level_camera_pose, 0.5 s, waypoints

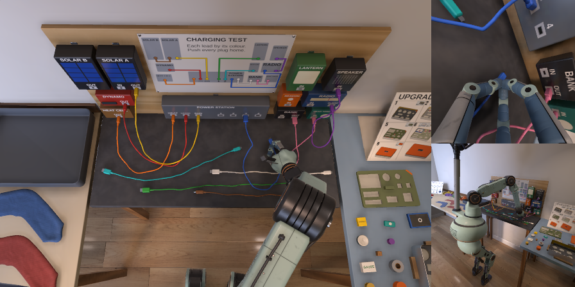R 235 1091 404, -17 59 79, 79 -40 47, 0, tips 0 -9 146, 3 2 146, -7 5 146. Base. Camera 1877, 1 94 35, 100 -1 0
R559773351483559579579460547000t500500500i500500500m500500500 B500500500

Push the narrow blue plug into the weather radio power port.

R559772351483559579579460547000t500495499i504503500m497501499
